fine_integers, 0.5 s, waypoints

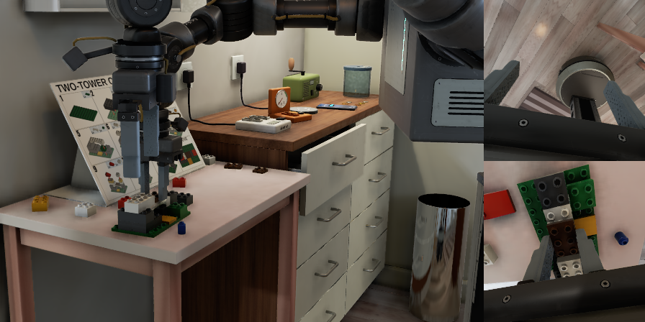R 588 -101 61, 1 1 -100, -95 32 0, 31. L 515 320 239, 0 0 -100, 0 -100 0, 110. Base. Camera 327 1155 441, 6 -97 -24, -100 -7 1
58766,-10134,6139,-18306,25433,20,3063,51521,32039,23861,31413,-6,-4,11000,0,0,0

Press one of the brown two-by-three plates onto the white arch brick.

58653,-10169,4793,-18353,25498,-10,0,51549,32045,23840,31413,-6,-5,11000,7,0,2
